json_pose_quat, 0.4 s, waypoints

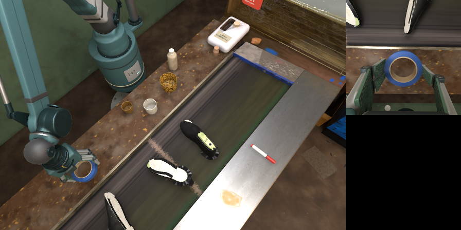R 486 -570 131, -1 -1 -100, 0 -100 1, 109. Camera 954 -373 1040, -34 27 -90, 73 68 -8
{"arm": {"position": [0.486, -0.570, 0.131], "rotation": [0.004, 1.000, -0.002, -0.006], "gripper": 0.109}}

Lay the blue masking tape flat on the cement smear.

{"arm": {"position": [0.609, -0.490, 0.159], "rotation": [0.001, 1.000, -0.001, 0.001], "gripper": 0.098}}
